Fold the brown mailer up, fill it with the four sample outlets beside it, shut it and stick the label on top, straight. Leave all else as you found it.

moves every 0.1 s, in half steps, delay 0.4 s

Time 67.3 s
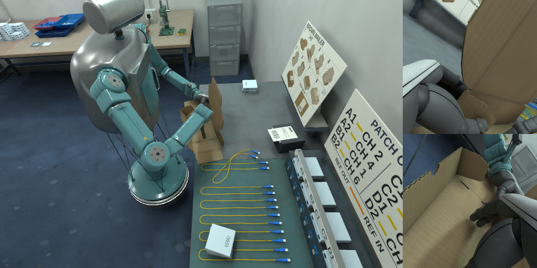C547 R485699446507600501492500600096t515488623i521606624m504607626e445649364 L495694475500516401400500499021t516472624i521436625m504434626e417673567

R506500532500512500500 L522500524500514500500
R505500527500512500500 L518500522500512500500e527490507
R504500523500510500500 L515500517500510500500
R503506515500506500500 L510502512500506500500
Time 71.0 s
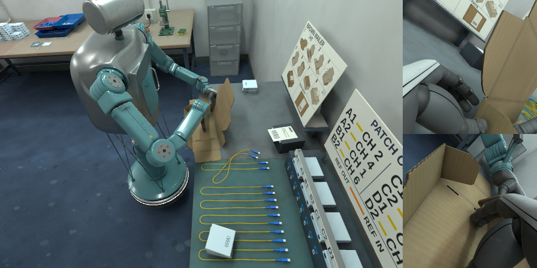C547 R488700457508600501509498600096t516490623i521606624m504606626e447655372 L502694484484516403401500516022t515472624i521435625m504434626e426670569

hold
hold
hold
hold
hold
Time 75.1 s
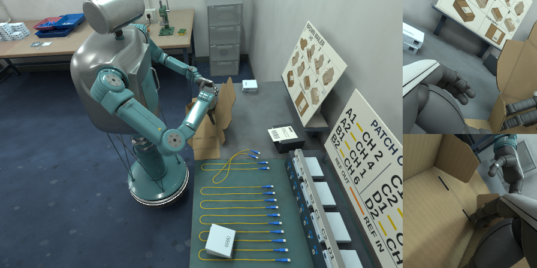C547 R498699469524597500493502600096t515488623i521606624m504606625e455654383 L494691508499525403400500501051t515486624i521420625m504420626e409660585

R474494465502510523500 L484502520513512476500
R458496452502510523500e482494452 L480500523515514472500
R449498454503508519500 L480500523518514471500
R444500459 L481502525518514471500
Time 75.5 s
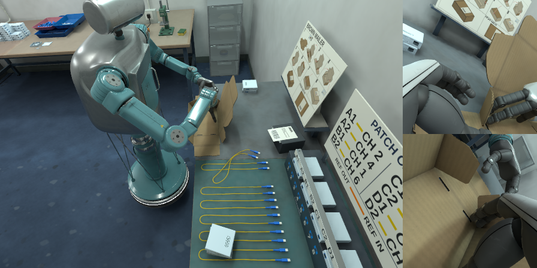C547 R500699474522597499497501600096t515488623i521606624m504606625e458654388 L494691508499525403400502502051t515486624i521420625m504420626e409660585

R439502465 L481502525516514470500
R437504468 L480502523516514470500
R438504471 L480502523518514471500
R454502484500502502500 L480500523518514471500
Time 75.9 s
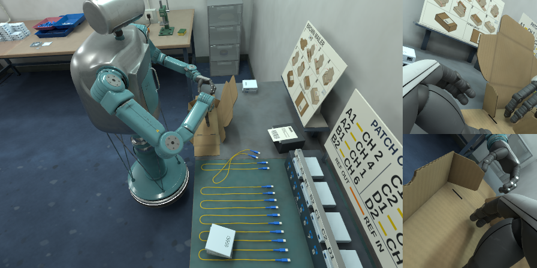C547 R491698464508600500503500600096t515488623i521606624m504607625e454654380 L490692513496537407403522513051t515486624i521420625m504420626e405660585

R472500497500504502500 L480502523518516471500
R481500503500506502500 L480502523516516470500e493492507
R483500503500506500500 L480502523516514470500
R483500503500506500500 L480500523518514471500
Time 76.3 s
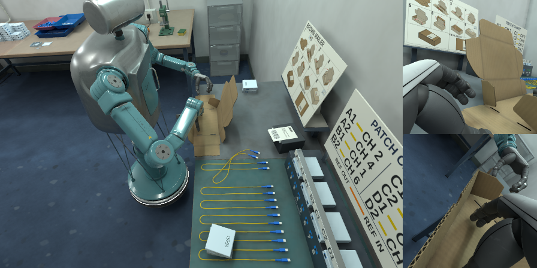C547 R478699458508600500503500600096t515488623i521606624m504607625e446654370 L485693519497549413412540526051t515486624i521420625m504420626e401660584

R485500503500504500500 L480502523518514471500
R506494499 L479502525516514470500
R527484495 L479502525516514470500
R540480495 L478502522518514471500
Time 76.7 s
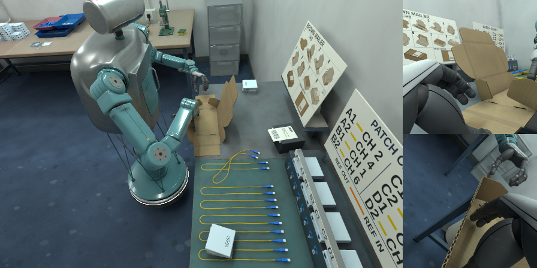C547 R473698458507600500508500600096t515488623i521606624m504607625e442656369 L480693525501561421428555542051t515486624i521420625m504420626e398659586

R538482495 L478502522518514471500
R523488496 L478502522518516471500
L478502522518516471500
R500498500500502500500 L480502523518514471500e486488508
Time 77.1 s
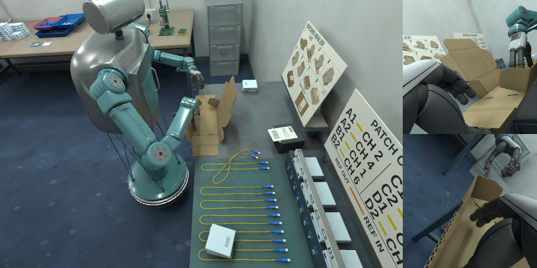C547 R477696458507600500509500600096t515488623i521606624m504607625e445654369 L476694530508570429447563556051t515486624i521420625m504420626e395658586

L480504521515512474500e486488508
R500500500 L487502514509508483500
hold
hold
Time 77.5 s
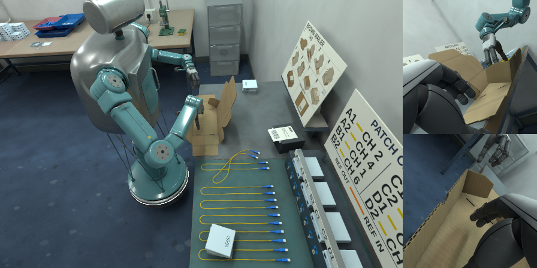C547 R480694457507600500509500600096t515488623i521606624m504607625e446653369 L472695536517576437468565569051t515486624i521420625m504420626e391656587

hold
hold
hold
hold
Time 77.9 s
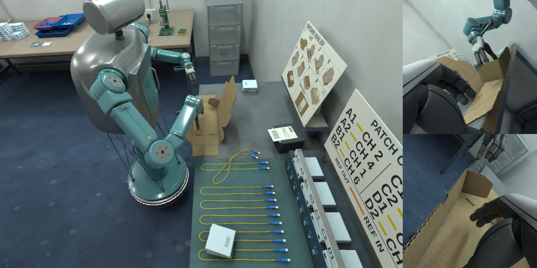C547 R480694457507600500510500600096t515488623i521606624m504607625e446653369 L470695537521577439475564573051t515486624i521420625m504420626e390655588

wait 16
R500490498497514504500t500510502i500491502m500495500
R501480494495530505500
R501476492495538505500t500508501
R499476492497538508500m500495500
R499476494497536508500m500495500
R501476494495536507500m500495500
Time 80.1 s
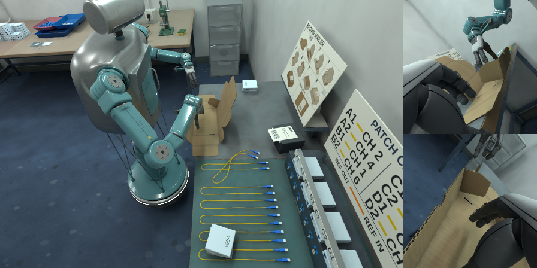C547 R480693457506600498517501599096t515492624i521601625m504604625e446653369 L470695537520577439475564573051t515486624i521420625m504420626e390655588

R501478492495536507500t500505500i500497500m499500500
R499480494495538505500t499500500i500499500m500499500
R494486499495538505500t500499500
R489492502497536506500
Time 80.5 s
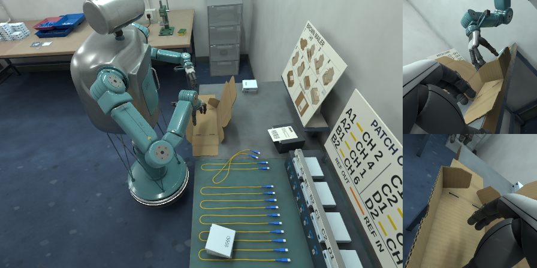C547 R480688455499600494543505590085t515497624i521597626m504598625e446654370 L470695537521577439475564573051t515486624i521420625m504420626e390655588

R487498506497536506500
R485502505495538505500
R482504507497538506500
R482504509497536506500
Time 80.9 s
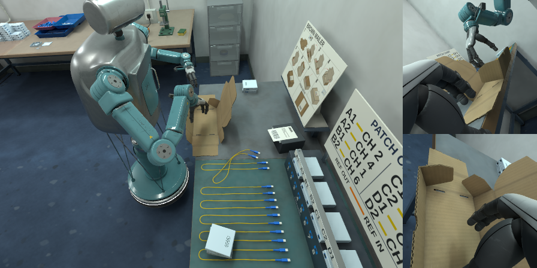C547 R479684454492599492568511572084t515497624i521596626m504597625e447656374 L470695537520577439475564573051t515486624i521420625m504420626e390655588

R482504509497536506500
R482504509495536505500 L500506500498500500500
R482510507495538505500 L496540497492500497500
R484518507497536504500 L493576493487498496500
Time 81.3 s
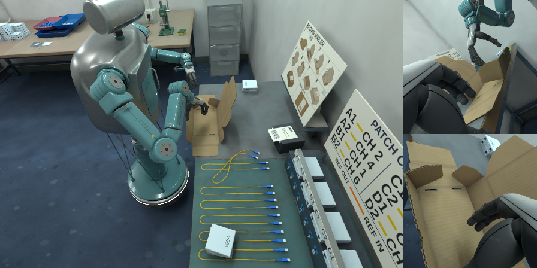C547 R475684455487599493583515553084t515497624i521596626m504597625e447659378 L470695537520577439475564573051t515486624i521420625m504420626e390655588

R490536508497528504500 L492592488483498495500
R497552506498520502500 L494590487485498493500
R504550503500510500500 L500578478489500496500
R506538501500504500500e490502490 L504562464491500496500
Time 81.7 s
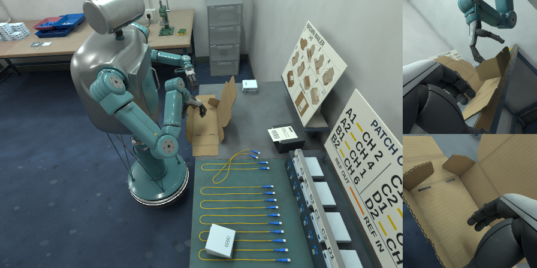C547 R471686457481598495594520528084t515497624i521596626m504597625e447664386 L470701537522574436476567570051t515486624i521420625m504420626e391657586

R508526499 L510534447
R508522499500498500500 L511512439e504512478
R507514495500486500500 L507500459
R506512489500472502500i500502499
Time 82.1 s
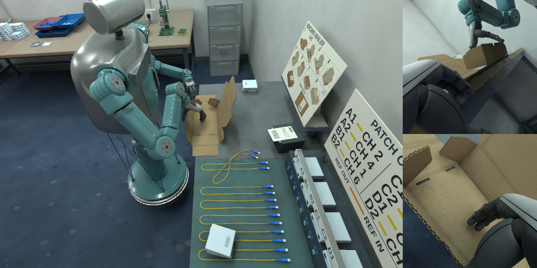C547 R471696458480598496597521516084t515497624i521596626m504597625e442668388 L470719531525565428479576561051t515486624i521420625m504420626e398670572

R506512487500466502500m500503500
R506512487499464504500t499501500i501503499
R504510487497464504500i501504499m500505500
R504510487497464504500i501504500m500506501
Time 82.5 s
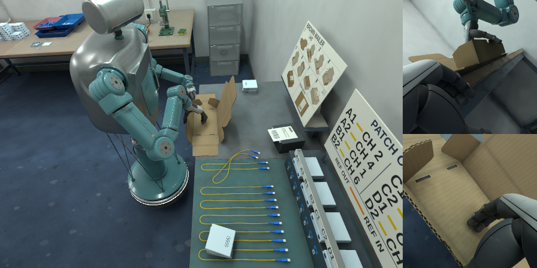C547 R473698458482598495595519525082t516496624i521594626m504594625e442666385 L471721523526564428479577561051t515486624i521420625m504420626e398672568

R504510487497464504500t499501500
R507510485497464504500i502503500m499507500
R507510485497464506500t499501500m499507500
R504510487497466506500m499508500
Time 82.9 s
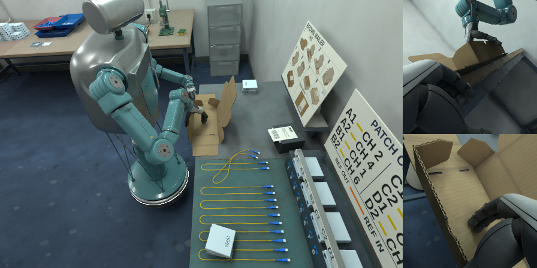C547 R474698455484598491587518546082t516497624i520595625m505593625e443663380 L471721523526565428479576561051t515486624i521420625m504420626e398672569

R502510490497478504500
Rt498501500i501499500m499508500
Ri501498501m499508501
Ri501497501
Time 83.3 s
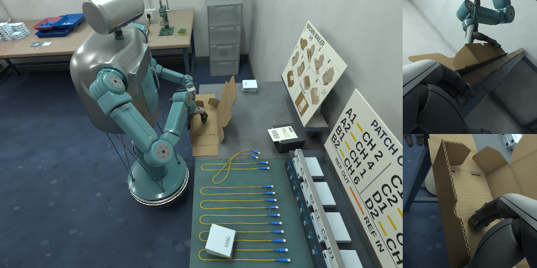C547 R475698453487598487573519566084t516497624i521599625m504594625e444659374 L471721523526565428479576561051t515486624i521420625m504420626e398672569

Ri500497501m499508501 L502496498
Ri500497501 L503474494
Ri499497500m499509500 L502448490500502500500
L504434487502504500500
Ri499497500 L507432485504506503500m500499499
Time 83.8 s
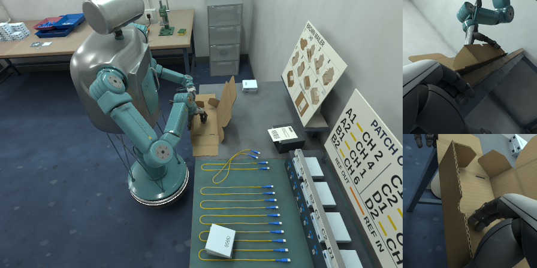C547 R476698452488598486569518570084t515498624i522599625m504595625e444657372 L471721523526565428479576561051t515486624i521420625m504420626e398672569

Rm500510500 L511434486506510503500
L513434484506514501500e520478536
L518436481504520501500e538480535
L518440477504524501500
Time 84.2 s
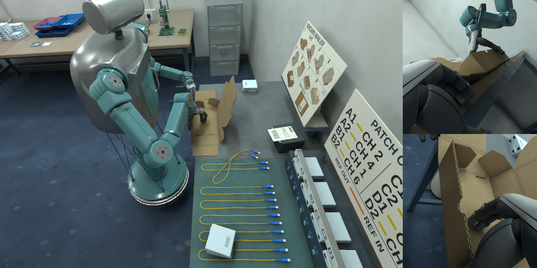C547 R475698452488598486568518571083t515498624i521596625m504595625e444657372 L472710521524566429479575562051t515486624i521420625m504420626e394668573

L521442473502526500500
Ri500500501 L518446469500526500500
Rt499500501 L515452462500524502500m500499501
Rm500510501 L512458457500520500500
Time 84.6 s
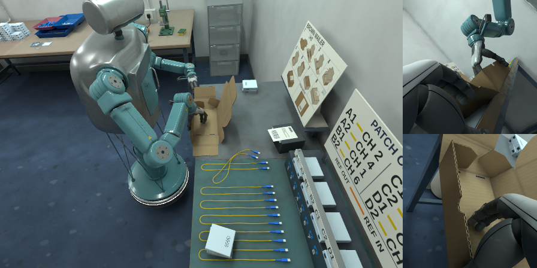C547 R475698452488598486569518570083t515498624i521595625m504596625e444657372 L474696517515569429486572568051t515487624i521420625m504420625e401664580

Ri500501500 L508466457m500498501
Rt500501500i500503499m500505500 L504476456
Rt500509501i500497500m500498500 L502486456
Rt501519501i499490501m500494500 L500490455
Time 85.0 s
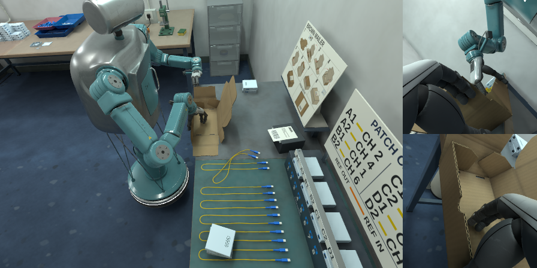C547 R475698452488598486569518570084t515497625i521595626m504597625e444657372 L477685510501570428498572570051t515487624i521420625m504420625e413664580

Rt501524501i499486501m500492500 L500498455502500500500
Rt500514500i500490501m500494500 L500508455506500501500
Rt499505499i500491500m500496500 L500516457512500500500m500501500
Rt499499499i500495500m500498500 L501520460516500499500
